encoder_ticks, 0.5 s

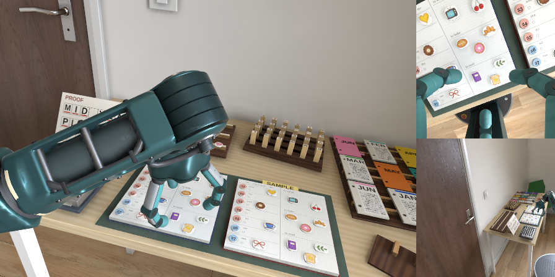R joints 64 -6 121 49 -106 97, 288 -201 66, 17 -6 -98, -82 -56 -11, 73, tips 0 -45 151, 39 22 151, -39 22 150. Torso joints 676. Base. Camera -62 -282 410, 85 11 -51, 18 -98 8
2774,1983,3419,2610,837,3156,73,0,-45,151,39,22,151,-39,22,150,676,0,0,2048

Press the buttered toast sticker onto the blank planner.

2812,1943,3513,2700,817,3112,90,0,-54,152,46,26,153,-46,26,153,676,0,0,2048
